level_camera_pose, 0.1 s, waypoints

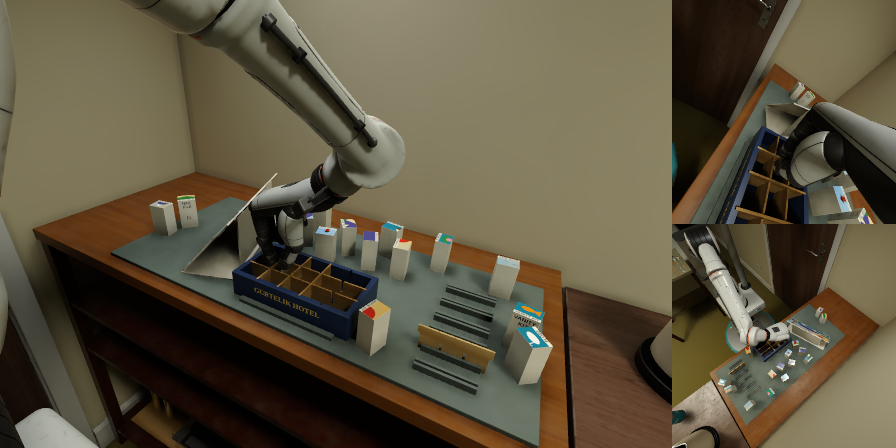R -93 379 560, -9 99 6, -81 -11 58, 0, tips 21 53 176, 23 74 178, 9 64 89, -15 61 79, -31 59 72. Base. Camera 436, 2 46 89, 100 -5 0
R477595390491599506419489558000t500500500i500500500m500500500r500500500l500500500 B500500500

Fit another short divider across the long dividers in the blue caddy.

R477595390490599505419489558000t501496500i499507500m500500501r500500501l501499501
